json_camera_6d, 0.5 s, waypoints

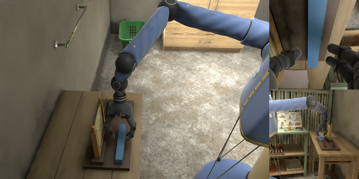R -68 220 1148, 0 95 32, 100 1 -4, 54, tips 0 -39 176, 15 37 178, -15 37 178. Base. Camera 1023, 0 -76 -65
{"arm": {"position": [-0.068, 0.220, 1.148], "rotation": [0.045, -0.323, 0.945, 0.999, 0.015, -0.042], "gripper": 0.054, "thumb": [0.000, -0.039, 0.176], "index": [0.015, 0.037, 0.178], "middle": [-0.015, 0.037, 0.178]}, "base": [0.000, 0.000, 0.000]}

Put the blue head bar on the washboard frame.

{"arm": {"position": [-0.067, 0.253, 1.176], "rotation": [0.045, -0.323, 0.945, 0.999, 0.015, -0.042], "gripper": 0.042, "thumb": [0.000, -0.030, 0.175], "index": [0.015, 0.030, 0.177], "middle": [-0.015, 0.029, 0.177]}, "base": [0.000, 0.000, 0.000]}
